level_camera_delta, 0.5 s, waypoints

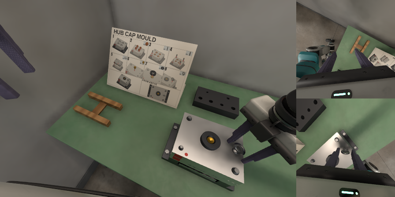R 266 381 123, 0 100 -1, 30 -1 -96, 48. L -297 198 220, 0 100 0, -17 0 99, 77. Base. Head 7 50. Camera 527, 0 77 64, 100 0 0

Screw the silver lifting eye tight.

R501501501500446499500 L500500500 B500500500 E499500
